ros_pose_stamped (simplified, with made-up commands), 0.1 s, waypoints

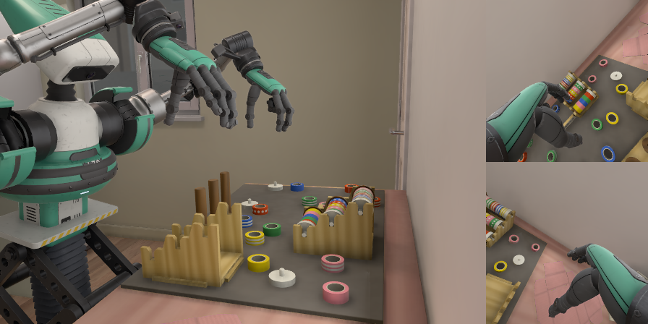R 523 -154 1191, 0 0 -100, 100 0 0, 96, tips 15 -12 123, 21 106 124, 4 106 125, -13 107 122, -28 104 102. L 503 199 1138, -5 -5 -100, -98 20 4, 74, tips 15 -1 124, 24 -89 126, 6 -92 125, -10 -40 66, -21 -39 60. Base. Camera 878 -763 1260, -41 89 -20, 91 41 -4
right_pose: {position: {x: 0.5226, y: -0.1539, z: 1.1909}, orientation: {x: -0.707, y: -0.708, z: 0.001, w: 0.001}}
right_gripper: {position: 0.0960}
right_thumb: {thumb_x: 0.0150, thumb_y: -0.0120, thumb_z: 0.1231}
right_index: {index_x: 0.0211, index_y: 0.1056, index_z: 0.1242}
right_middle: {middle_x: 0.0040, middle_y: 0.1063, middle_z: 0.1253}
right_ring: {ring_x: -0.0125, ring_y: 0.1067, ring_z: 0.1216}
right_little: {little_x: -0.0281, little_y: 0.1044, little_z: 0.1022}
left_pose: {position: {x: 0.5030, y: 0.1995, z: 1.1385}, orientation: {x: 0.632, y: -0.774, z: 0.005, w: 0.037}}
left_gripper: {position: 0.0742}
left_thumb: {thumb_x: 0.0153, thumb_y: -0.0015, thumb_z: 0.1243}
left_index: {index_x: 0.0240, index_y: -0.0888, index_z: 0.1256}
left_middle: {middle_x: 0.0059, middle_y: -0.0925, middle_z: 0.1253}
left_ring: {ring_x: -0.0098, ring_y: -0.0399, ring_z: 0.0662}
left_little: {little_x: -0.0209, little_y: -0.0386, little_z: 0.0599}
base: {forward: 0.0000, left: 0.0000, turn_left: 0.000}

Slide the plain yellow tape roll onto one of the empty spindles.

right_pose: {position: {x: 0.5517, y: -0.1815, z: 1.1636}, orientation: {x: -0.707, y: -0.707, z: 0.000, w: 0.001}}
left_pose: {position: {x: 0.5153, y: 0.1562, z: 1.0980}, orientation: {x: 0.537, y: -0.840, z: 0.009, w: 0.077}}
left_gripper: {position: 0.0671}
left_thumb: {thumb_x: 0.0153, thumb_y: -0.0079, thumb_z: 0.1244}
left_index: {index_x: 0.0241, index_y: -0.0883, index_z: 0.1256}
left_middle: {middle_x: 0.0059, middle_y: -0.0885, middle_z: 0.1253}
left_ring: {ring_x: -0.0098, ring_y: -0.0400, ring_z: 0.0657}
left_little: {little_x: -0.0206, little_y: -0.0386, little_z: 0.0597}
base: {forward: 0.0000, left: -0.0002, turn_left: 0.000}
